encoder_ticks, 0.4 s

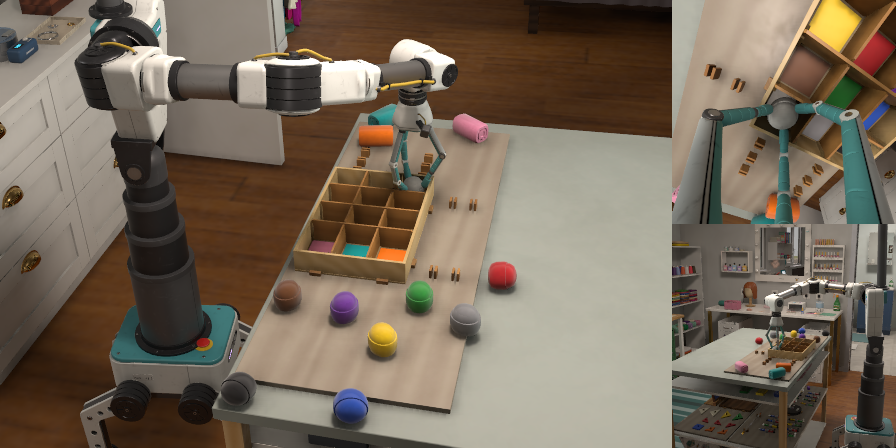R joints 99 19 -110 70 -78 76 58, 616 -15 68, 0 0 -100, -99 16 0, 38, tips 0 -25 199, 22 12 199, -22 13 199. Torso joints 325. Base. Camera 668 -1788 1158, -11 82 -56, 99 10 -4
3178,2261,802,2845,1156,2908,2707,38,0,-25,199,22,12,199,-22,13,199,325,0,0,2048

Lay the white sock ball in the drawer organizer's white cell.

3175,2262,800,2848,1151,2900,2716,23,0,-20,198,16,8,197,-16,9,197,325,0,0,2048
